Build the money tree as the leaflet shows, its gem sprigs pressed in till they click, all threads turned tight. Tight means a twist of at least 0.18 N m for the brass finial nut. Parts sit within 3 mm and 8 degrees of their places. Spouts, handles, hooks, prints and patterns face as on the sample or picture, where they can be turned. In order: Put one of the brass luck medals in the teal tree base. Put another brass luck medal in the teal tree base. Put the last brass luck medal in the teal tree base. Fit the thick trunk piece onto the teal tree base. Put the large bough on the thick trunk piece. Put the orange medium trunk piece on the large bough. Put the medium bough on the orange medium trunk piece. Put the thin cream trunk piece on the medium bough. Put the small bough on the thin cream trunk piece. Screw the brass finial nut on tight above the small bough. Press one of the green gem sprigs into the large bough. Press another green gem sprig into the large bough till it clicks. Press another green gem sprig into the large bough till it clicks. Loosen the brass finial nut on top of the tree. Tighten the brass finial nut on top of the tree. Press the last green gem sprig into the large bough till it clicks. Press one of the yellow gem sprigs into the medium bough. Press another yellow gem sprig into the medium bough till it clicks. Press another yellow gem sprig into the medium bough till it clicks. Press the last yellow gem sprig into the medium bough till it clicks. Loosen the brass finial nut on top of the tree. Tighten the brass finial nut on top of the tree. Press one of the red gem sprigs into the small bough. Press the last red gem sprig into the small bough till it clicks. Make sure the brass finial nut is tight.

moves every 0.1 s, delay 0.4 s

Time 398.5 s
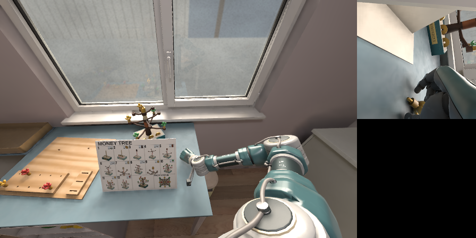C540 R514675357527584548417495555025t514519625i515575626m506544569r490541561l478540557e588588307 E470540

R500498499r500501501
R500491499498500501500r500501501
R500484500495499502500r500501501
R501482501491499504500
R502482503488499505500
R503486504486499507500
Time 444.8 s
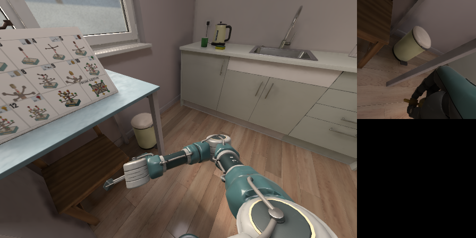C540 R462640319516598507462500593003t515533624i516558626m507544565r490543557l478541552e541603322 E470540

R500489499e502487499
R500492499e502493500
Re501497501
hold
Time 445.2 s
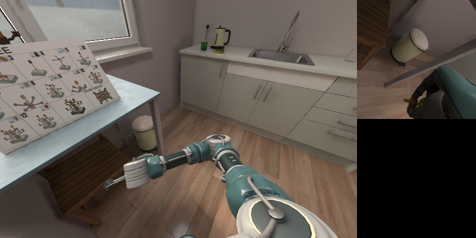C540 R462640319516598507462500593003t515533624i516558626m507544565r490543557l478541552e541603322 E470540

hold
hold
hold
R500497499
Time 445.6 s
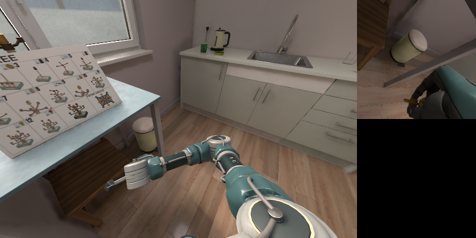C540 R462642319516598507462500593003t515533624i516558626m507544565r490543557l478541552e541603322 E470540

R500493499e501494500
R500490500e501489500
R499487499e501486500
R500484499e501484500
R500481499e501481500
R500478499e501479500
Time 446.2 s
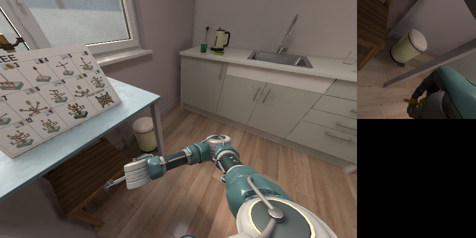C540 R462641318516598507462500593003t515533624i516558626m507544565r490543557l478541552e541603322 E470540

R499475499e500478500
R499472499e500477501
R500474499e501477501
R500477499e501478501
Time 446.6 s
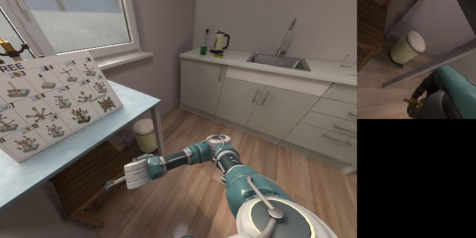C540 R462641319516598507462500593003t515533624i516558626m507544565r490543557l478541552e541603322 E470540

R500481499e501480500
R500481499e501480500
R500479499e501480500
R499479498e501480500
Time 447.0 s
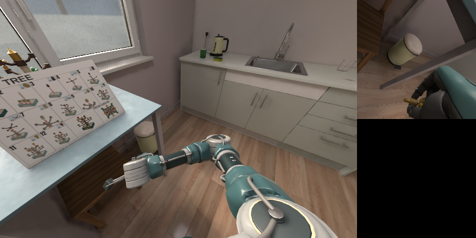C540 R462639319516598507462500593003t515533624i516558626m507544565r490543557l478541552e540602322 E470540

R499479498e501479500
R500479499e501478500
R500479499e502478500
R500478499e501478500
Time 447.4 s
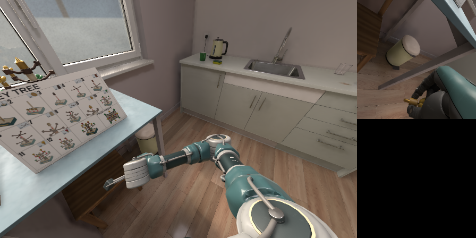C540 R462639319516598507462500593003t515533624i516558626m507544565r490543557l478541552e541602322 E470540

R500477499e501478500
R499478499e501478500
R499478499e501478500
R500477498e501478500
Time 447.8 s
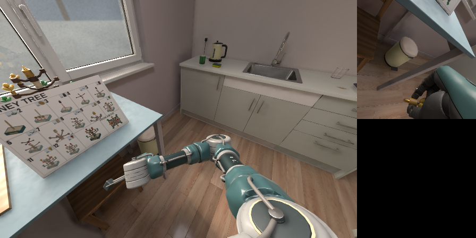C540 R462640319516598507462500593003t515533624i516558626m507544565r490543557l478541552e541601322 E470540

R500478498e501478500
R500478499e501478501
R499479499e501479501
R499479499e501480500
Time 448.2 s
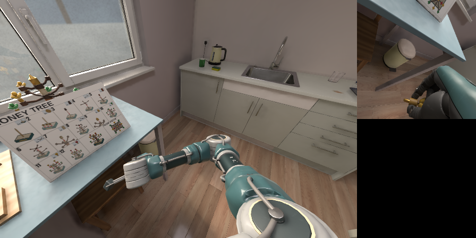C540 R462640319516598507462500593003t515533624i516558626m507544565r490543557l478541552e540603322 E470540

R500479499e501479500
R500479499e502479500
R500479498e501479500
R499480498e501479500
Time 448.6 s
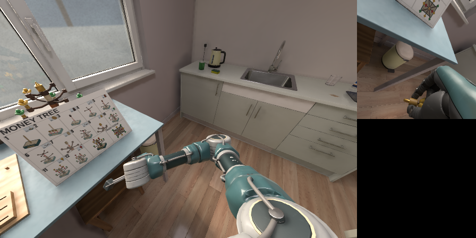C540 R462639319516598507462500593003t515533624i516558626m507544565r490543557l478541552e540602322 E470540

R499478499e501478500
R500476499e501477500
R500478499e502478500
R500479499e502478500
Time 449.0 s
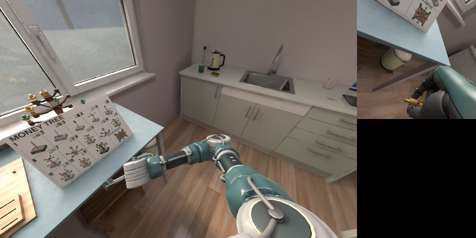C540 R462640319516598507462500593003t515533624i516558626m507544565r490543557l478541552e540603322 E470540

R500478498e501478500
R500476498e501478501
R499478498e501479501
R499480499e501479500
